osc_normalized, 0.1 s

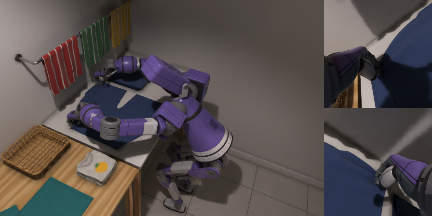R 761 -111 834, 1 1 -100, 100 -1 1, 0, tips 16 43 121, 21 59 124, 4 58 123, -12 58 122. L 655 278 835, 1 0 -100, -100 1 -1, 1, tips 16 -45 120, 20 -61 124, 4 -62 123, -12 -61 122. Base. Camera -218 1071 2032, 27 -67 -69, -91 -42 5

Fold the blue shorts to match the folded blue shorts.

[-0.006, 0.001, -0.003, 0.000, 0.000, 0.000, 1.00, 0.000, 0.000, 0.000, -0.001, -0.010, -0.003, -0.001, -0.007, -0.001, 0.000, -0.009, 0.000, -0.008, 0.001, -0.002, 0.000, 0.000, 0.000, 1.00, 0.002, -0.009, -0.006, 0.001, 0.009, -0.005, -0.002, 0.008, 0.000, 0.000, 0.007, 0.000, 0.000, 0.000, 0.000]
